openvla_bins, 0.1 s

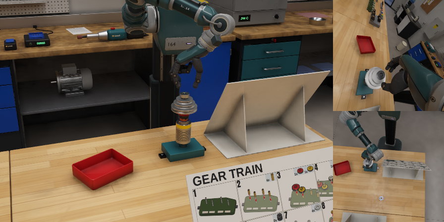R 67 -90 1333, -1 91 40, -100 -5 8, 39, tips 15 20 125, 24 74 125, 6 74 125, -10 40 66, -21 39 59. Base. Camera 1583, 1 -91 -41

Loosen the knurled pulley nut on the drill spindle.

126 136 131 128 128 128 106 128 128 128 128 128 128 128 128 128 128 128 128 128 128 128 128 128 128
